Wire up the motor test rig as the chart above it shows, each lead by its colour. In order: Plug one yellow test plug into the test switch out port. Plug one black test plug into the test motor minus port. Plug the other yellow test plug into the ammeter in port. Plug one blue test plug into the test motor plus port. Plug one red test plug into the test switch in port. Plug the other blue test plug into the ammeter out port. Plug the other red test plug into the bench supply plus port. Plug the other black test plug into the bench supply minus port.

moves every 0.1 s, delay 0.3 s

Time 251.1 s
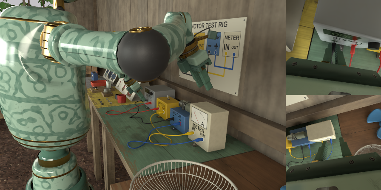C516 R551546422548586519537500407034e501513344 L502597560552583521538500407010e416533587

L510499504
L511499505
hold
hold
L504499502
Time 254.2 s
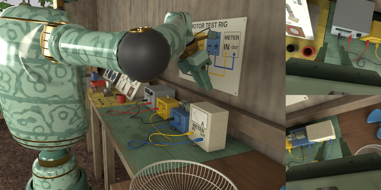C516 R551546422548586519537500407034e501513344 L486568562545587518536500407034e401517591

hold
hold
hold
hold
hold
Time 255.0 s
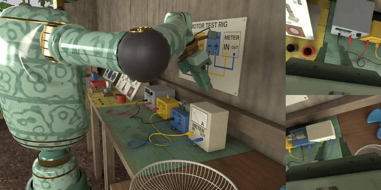C516 R551546422548586519537500407034e501513344 L486567561545587518536500407034e401517591

done
